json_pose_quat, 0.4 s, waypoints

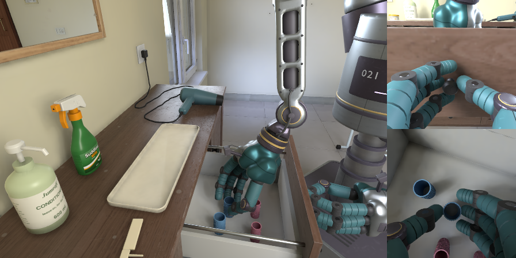R 727 -85 59, 40 -20 -89, -43 -90 1, 35, tips 0 -32 232, 37 22 233, 0 31 235, -37 22 233. L 561 73 95, 71 -70 -5, -71 -71 1, 24, tips 0 25 231, 37 -2 230, 0 -27 235, -37 -5 234. Camera 1123 348 645, -46 -76 -47, -85 53 -4
{"right": {"position": [0.727, -0.085, 0.059], "rotation": [0.055, 0.950, -0.213, 0.223], "gripper": 0.035, "thumb": [0.000, -0.032, 0.232], "index": [0.037, 0.022, 0.233], "middle": [0.000, 0.031, 0.235], "ring": [-0.037, 0.022, 0.233]}, "left": {"position": [0.561, 0.073, 0.095], "rotation": [0.265, 0.671, -0.275, 0.636], "gripper": 0.024, "thumb": [0.000, 0.025, 0.231], "index": [0.037, -0.002, 0.230], "middle": [0.000, -0.027, 0.235], "ring": [-0.037, -0.005, 0.234]}}

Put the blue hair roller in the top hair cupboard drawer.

{"right": {"position": [0.728, -0.085, 0.059], "rotation": [0.054, 0.950, -0.213, 0.222], "thumb": [0.000, -0.033, 0.232], "middle": [0.000, 0.032, 0.235]}, "left": {"position": [0.560, 0.076, 0.096], "rotation": [0.264, 0.670, -0.275, 0.637], "gripper": 0.009, "thumb": [0.000, 0.006, 0.223], "index": [0.037, -0.001, 0.230], "middle": [0.000, -0.007, 0.227], "ring": [-0.037, -0.001, 0.232]}}
